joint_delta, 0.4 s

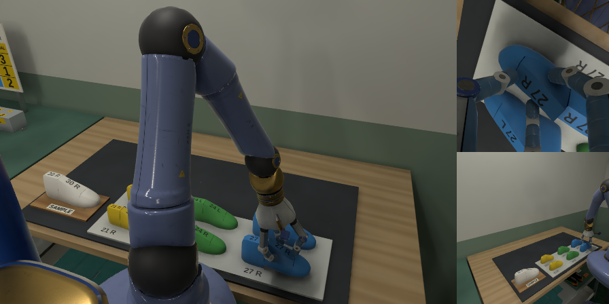R joints -22 20 -42 140 -2 20 -104, 345 -144 80, 1 -25 -97, 4 97 -25, 42, tips 0 -28 147, 26 15 147, -26 15 147. Torso joints 565. Base. Camera -283 -235 731, 80 29 -52, 34 -94 0

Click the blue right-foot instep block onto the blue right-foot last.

R476526493504490481520486t500495500i487500494m513500494 B500500500
